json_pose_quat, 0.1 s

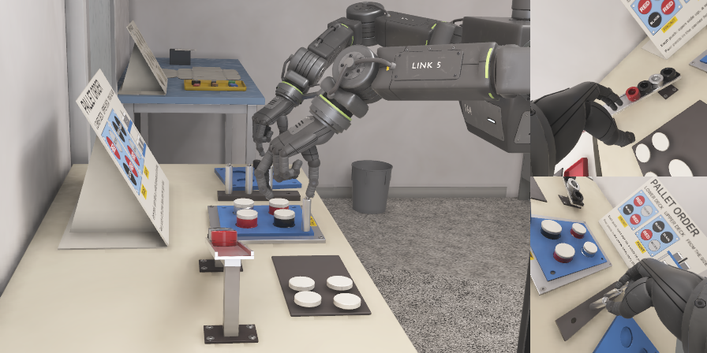R 510 -191 109, 0 1 -100, 91 42 1, 14, tips 12 21 104, 13 59 105, 5 36 62, -8 34 55, -18 33 50. L 542 306 166, 0 0 -100, -100 0 0, 49, tips 12 -8 105, 20 -70 105, 5 -70 105, -8 -34 55, -18 -33 50. Camera 706 1355 476, -12 -96 -26, -99 11 3
{"right": {"position": [0.510, -0.191, 0.109], "rotation": [0.001, -0.538, -0.843, -0.004], "gripper": 0.014, "thumb": [0.012, 0.021, 0.104], "index": [0.013, 0.059, 0.105], "middle": [0.005, 0.036, 0.062], "ring": [-0.008, 0.034, 0.055], "little": [-0.018, 0.033, 0.050]}, "left": {"position": [0.542, 0.306, 0.166], "rotation": [0.002, 0.707, -0.707, 0.001], "gripper": 0.049, "thumb": [0.012, -0.008, 0.105], "index": [0.020, -0.070, 0.105], "middle": [0.005, -0.070, 0.105], "ring": [-0.008, -0.034, 0.055], "little": [-0.018, -0.033, 0.050]}}

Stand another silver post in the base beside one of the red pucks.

{"right": {"position": [0.511, -0.195, 0.108], "rotation": [-0.002, -0.535, -0.845, -0.003], "gripper": 0.015, "index": [0.013, 0.058, 0.105], "ring": [-0.008, 0.034, 0.056], "little": [-0.017, 0.033, 0.050]}, "left": {"middle": [0.005, -0.069, 0.105], "little": [-0.017, -0.032, 0.049]}}
